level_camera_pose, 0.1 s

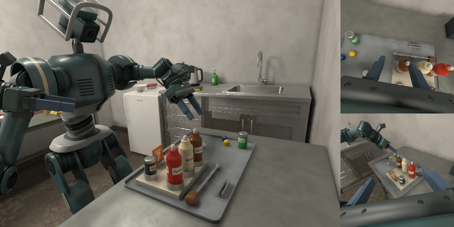R -261 100 487, 88 29 38, 42 -7 -91, 110. L 78 195 669, 51 76 -39, -61 0 -79, 56. Base. Camera 390, -2 27 96, 100 6 0
R435525372588529538542493409110 L519549417551576461439500421056 B500500500

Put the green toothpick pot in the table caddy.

L531554424554576463442500418056
